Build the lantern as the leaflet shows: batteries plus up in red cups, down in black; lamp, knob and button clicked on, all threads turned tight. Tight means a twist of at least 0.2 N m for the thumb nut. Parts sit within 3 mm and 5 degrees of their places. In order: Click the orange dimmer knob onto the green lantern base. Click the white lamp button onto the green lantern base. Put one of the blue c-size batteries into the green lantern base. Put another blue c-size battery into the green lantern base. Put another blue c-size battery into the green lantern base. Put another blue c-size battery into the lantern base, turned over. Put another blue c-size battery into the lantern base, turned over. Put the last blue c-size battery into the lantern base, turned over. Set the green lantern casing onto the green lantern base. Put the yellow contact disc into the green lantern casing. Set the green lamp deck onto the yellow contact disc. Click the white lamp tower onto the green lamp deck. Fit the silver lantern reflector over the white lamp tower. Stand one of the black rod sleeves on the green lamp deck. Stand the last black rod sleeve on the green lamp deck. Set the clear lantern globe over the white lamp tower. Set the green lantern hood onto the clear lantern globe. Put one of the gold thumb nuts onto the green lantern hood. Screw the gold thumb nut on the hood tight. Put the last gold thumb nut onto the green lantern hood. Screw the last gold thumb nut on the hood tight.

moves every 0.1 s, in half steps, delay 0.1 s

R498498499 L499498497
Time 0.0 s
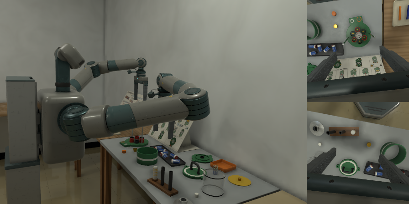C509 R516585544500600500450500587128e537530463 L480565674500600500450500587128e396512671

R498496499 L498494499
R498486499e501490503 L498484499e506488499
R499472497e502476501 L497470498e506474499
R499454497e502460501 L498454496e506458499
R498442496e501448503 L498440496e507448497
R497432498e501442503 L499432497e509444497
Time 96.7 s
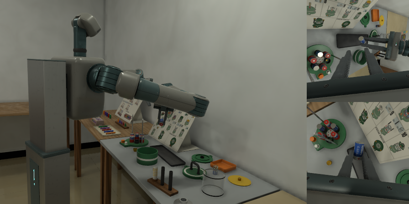C509 R518596646493591540599511493025e554545540 L502568675539569439540428443040e389522710

R491432550520456493500 L540492476486510491500
R490432552522456494500 L521500482493504495500
R488434547523456496500
R486438544523456496500
R488446537523458499500
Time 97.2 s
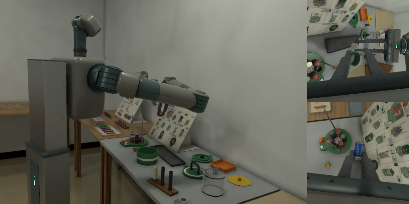C509 R516583656483585549597505525025e555540544 L509566672539561431532421448040e398528708

R490456530523458499500
R492468521520464501500
R495480512
hold
hold
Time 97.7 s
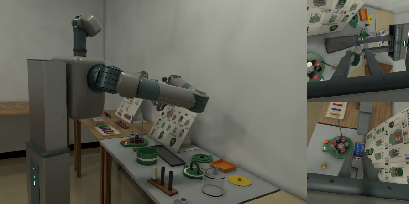C509 R515576662470579554587500549025e554540544 L509566672539561431532421448040e398528708

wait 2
L505506488
L510514478501500502500
L515520468
L515522468
L513522470
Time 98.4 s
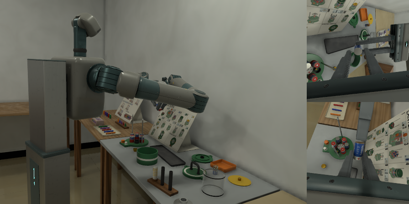C509 R515575662470578554587500549025e554540545 L511568669538562431532421447040e399529707

L510520472e516506494
L507512481e512504495
hold
L499500496
hold
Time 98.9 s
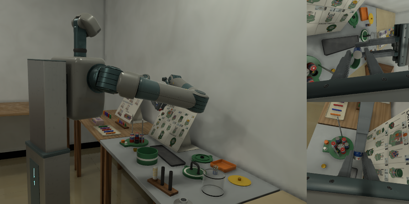C509 R515575662470578554587500549025e554540545 L513571665538562431532421447040e402530706

L499500498500500500460
L499498498
hold
hold
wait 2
R497498497500500500512
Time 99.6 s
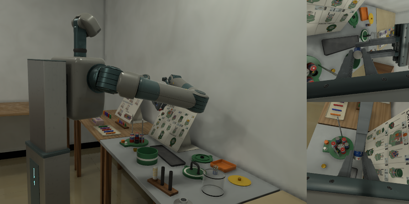C509 R515575662470578554587500549025e554540545 L513571665538562431532422447025e402530706

hold
hold
hold
R503490492 L494490505
R508474479 L486476520
R526464456493500495500 L481452530
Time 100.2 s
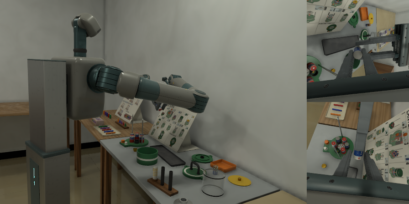C509 R515575661470578554587500549037e554540544 L513571665538562431533422447025e402530706

R541466429482500489500 L481428527
R560476405469500482500 L468426512507504502500e488450508
R572484388463500479500 L445448492517510507500
R580486379459498477500 L421482479527516513500
R583486374459498477500e511434467 L406510471534518518500
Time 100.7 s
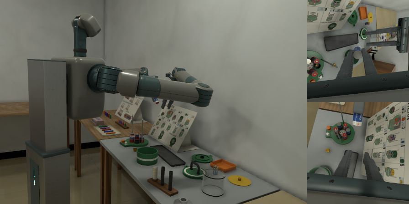C509 R526570645478588541587500549037e557531538 L506560668535566434532425442025e398523708

R584486371456500477500 L401528472537520518500
R582484372456500477500 L403536471540522518500
R577486382456500477500 L411552477541522517500
R568486398458500476500 L429568483541522517500e506474498
R550490424463500479500 L447584491542520514500e522486494
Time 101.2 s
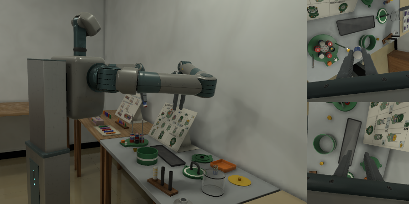C509 R543567620492599513587500549037e559519529 L487567663518585451530448420025e391514710

R528494456 L462594499542520514500e539492490
L473598502543520510500e542502490
R502498493 L478600506543520510500e548504488
L480600504543520507500e555506484
R497498497 L481600506543520507500
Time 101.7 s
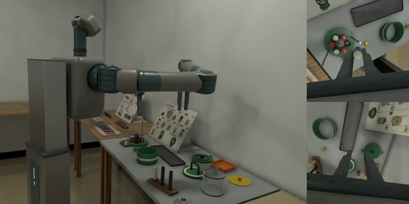C509 R548566613500600500587500549037e559515530 L480587663504597477521477405025e397512708

L486602505539518505500
L488612505530514503500
L491616502517508501500
L494612500
L494598500
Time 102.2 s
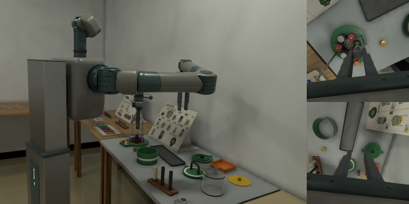C509 R548566613500600500587500549037e559516530 L478610664500600499511499401025e407518705

L496578498502500499500e512544492
L497554497e512530492
hold
hold
hold
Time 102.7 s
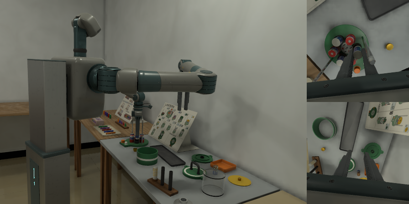C509 R548566613500600500587500549037e559515530 L478624664500600500511500401025e409527704

L497498500
hold
hold
hold
R497498500
hold
R494498500
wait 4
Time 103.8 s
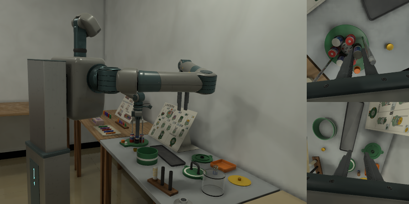C509 R548566613500600500587500549037e559516530 L478624664500600500511500401025e409527704

L497500500
L494502502
L493506501
L493510501
L494512500
L497512500
L497512500
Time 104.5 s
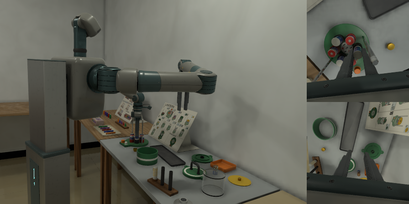C509 R548566613500600500587500549037e559516530 L477625664500600500511500401025e408528704

L499512498
L499512498
L499510498
L497510500
L497510500
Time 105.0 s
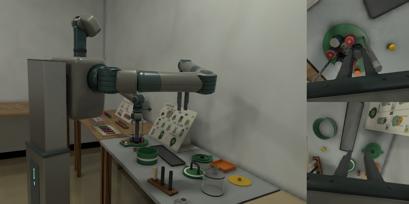C509 R548566613500600500587500549037e559516530 L477628664500600500511500401025e408530704

L497512500
L499512498
L499510498
hold
hold
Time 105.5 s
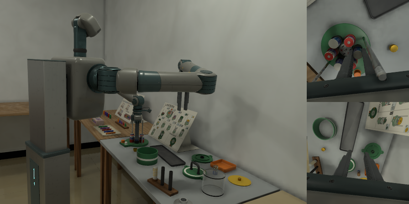C509 R548566613500600500587500549037e559516530 L477631664500600500511500401025e408532704

L497498500
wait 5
R510498478 L497498500500500500510
R524498452 L499494498500500500507
R541498419 L499474498
R553498397 L498452494
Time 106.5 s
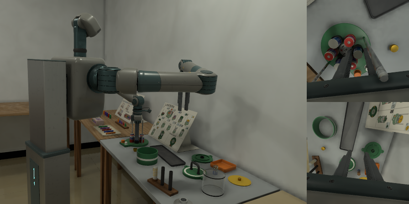C509 R549566610500600500587500549037e560516527 L477631664500600500511500401032e408532704

R560498383 L488438484500498500500
R565496379 L474438464500496500500
R565496379 L453454437500494500500
R565498377 L436470409500494500500
R565498377 L434480388501492502500
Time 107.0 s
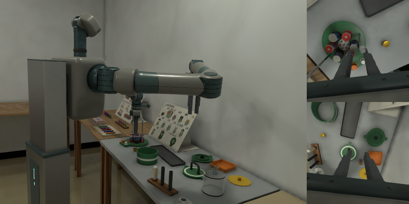C509 R562566588500600501587500549037e559517504 L474621659500600500513500401032e407526705

R565498377 L442482373500492503492
R565498379e474494406 L468482366498490501500e574506467
R563498384 L493482365498490501500e597512450
R553498397 L530482373500490500500e613506438
R542498418 L559480382500492500500e618512425
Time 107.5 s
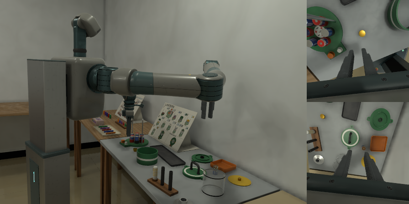C509 R576566563500600501587500549037e553517482 L465617634500600501519500402024e417527700

R526498448 L587482399498492501500e613506422
L605484416498492501500
L612488434497490500500
L605494447499490498500
L577512464
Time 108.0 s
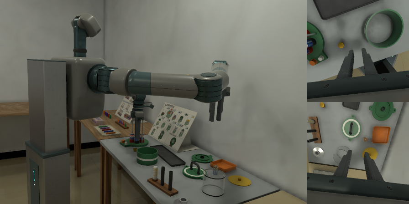C509 R582566552500600501587500549037e550516475 L482614614499600501525501403024e440529685

L548526479
L519526491
hold
L500504500
hold
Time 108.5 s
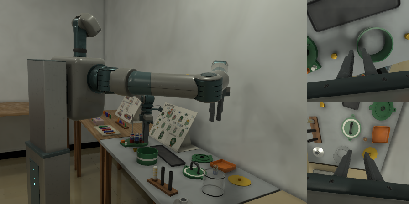C509 R582566552500600500587500549037e550516475 L493617609499600500528500404024e447532678

hold
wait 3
L497498503
hold
hold
hold
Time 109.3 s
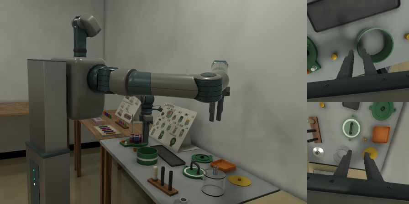C509 R582566552500600500587500549037e550516475 L493618609500600500528500404024e447532678

L496518501
L493536501
L493550501
L494550500
L494546500
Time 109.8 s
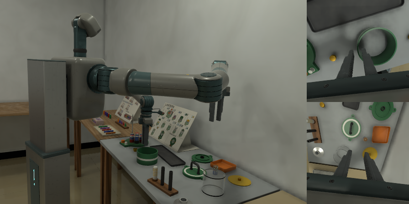C509 R582566552500600500587500549037e550516475 L493623610499600500528500404024e446535678

L497538500
L498524501
L497512500
hold
hold
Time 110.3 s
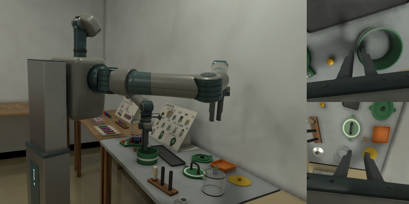C509 R582566552500600500587500549037e550516475 L493630610499600500528500404024e446540677

hold
L497498500500500500476
hold
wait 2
L498494501
L498476501
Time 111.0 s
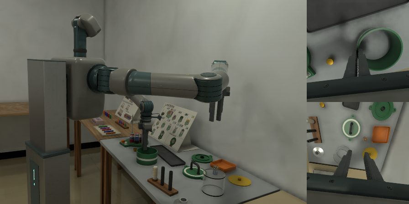C509 R582566552500600500587500549037e550516475 L493630609499600500528500404004e446540677

L497454505500498497500
L489430521500486497500
L479416537500472500500
L471404555498460501500e460438551
L466398567498456501500
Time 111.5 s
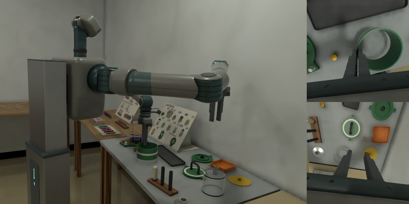C509 R582566552500600500587500549037e550516475 L492621612501600500534500406004e444534680

L464392574498454501500
L462392576500452500500
L462392576501452502500
L461392574501452502500
L461392574500452503500
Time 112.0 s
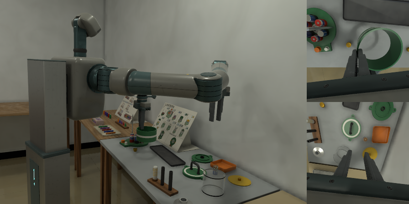C509 R582566552500600500587500549037e550516475 L485599627501600500563500422004e431520692

L461392577498452501500
L460396578498452501500e424434538
L459404584500454500500e415434537
L453430595500454500500
L448460607500452500500
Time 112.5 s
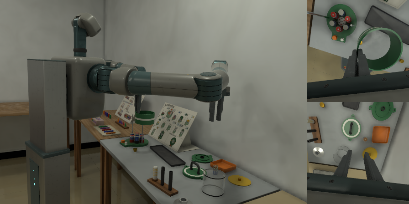C509 R582566552500600500587500549037e550516474 L477578643500600500585500448004e415506701

L441482618500452500500
L441494621501452502500
L444500615501454502500
L451508599500456500500
L464520571500468500500
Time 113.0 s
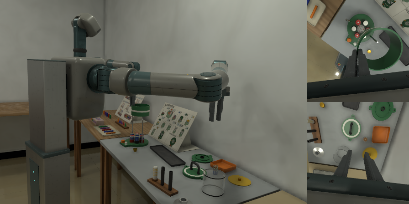C509 R582566552500600500587500549037e550516474 L466573666499600499598500480004e393504709

L477532541
L489528518e491514502
Le500504500
hold
hold
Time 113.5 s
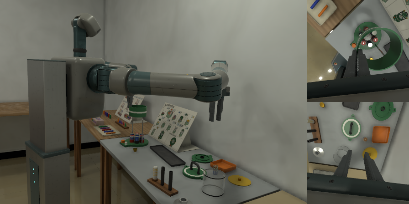C509 R582566552500600500587500549037e550516474 L462578675499600499600501494004e385508711

hold
hold
L497506500
L496514501
L496530501
L496542501
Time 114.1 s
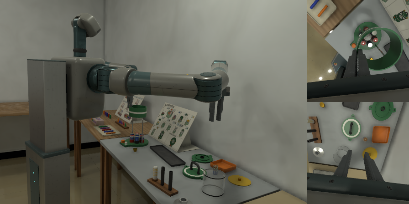C509 R582566552500600500587500549037e550516474 L462579675499600499600501494004e384508711

L497554500
L497558500
L498558501
L497556500
L497556500
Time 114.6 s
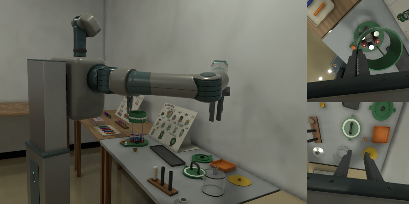C509 R582566552500600500587500549037e550516474 L462590676499600499600501494004e385514711

L497558500
L497558500e509528498
L497558500
L499556498
L497556500
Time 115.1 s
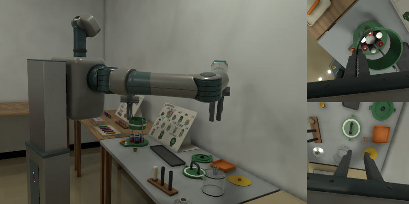C509 R582566552500600500587500549037e550516474 L462602676499600499600501494004e386520711

L497556500
L497556500
L497554500
L497548500
L497534500
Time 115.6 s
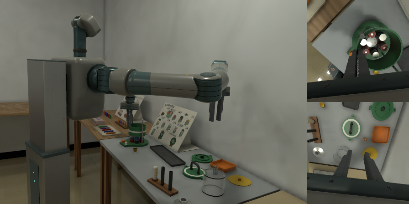C509 R582566552500600500587500549037e550516474 L462614676499600499600501494004e387527710

L497516500
hold
hold
hold
L497500500
L498504501
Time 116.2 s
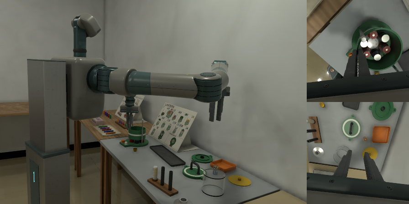C509 R582566552500600500587500549037e550516474 L462618675499600499600501494004e387530710

L498510501
L500512500
L499512498
L499512498
L497512500
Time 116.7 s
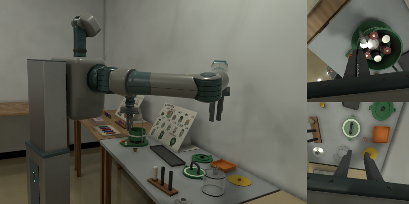C509 R582566552500600500587500549037e550516474 L462621676499600499600501494004e387531710

L497514500
L497514500
L496514498
L497512500
L497512500
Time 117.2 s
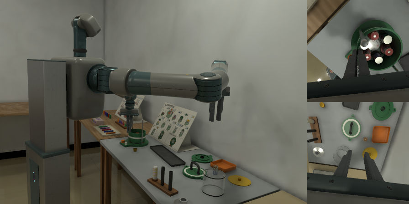C509 R582566552500600500587500549037e550516474 L462624676499600499600501494004e387533709

L497510500
L497506500
hold
hold
R510518496500500500494 L497500500500500500512
R524540495 L497496500
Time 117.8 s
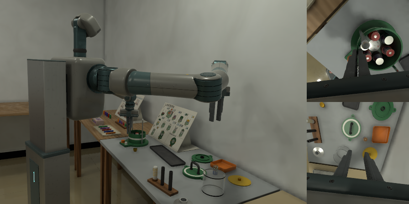C509 R582566552500600500587500549037e550516474 L462626676500600499600500494004e387534709

R542570490 L497478500
R555590487 L496456501e498472504
R563604484 L483438505e481460509
R568610483 L465430509e462454512
R568612483 L436426519
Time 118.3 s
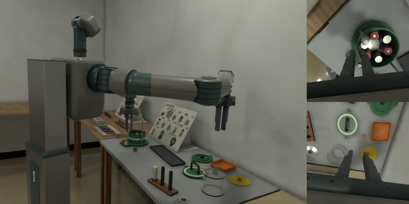C509 R591580550499600500587501549031e551520475 L461620676500600499600500493016e386531710

R566612484 L415424524
R566612484 L400422529
R569610485 L393422530
R569610485 L392422531
R569610485 L392422531
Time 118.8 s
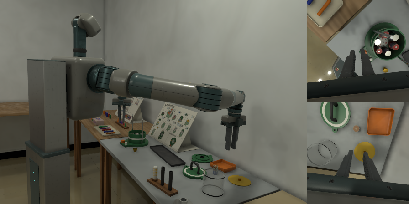C509 R605604547499600500587501549031e552528481 L445605680500600500600500494016e367522712

R562604486 L392424531
R550594488 L393422533
R533578492 L393424533
R517560495 L393422530
R507536499 L393422530e385474460
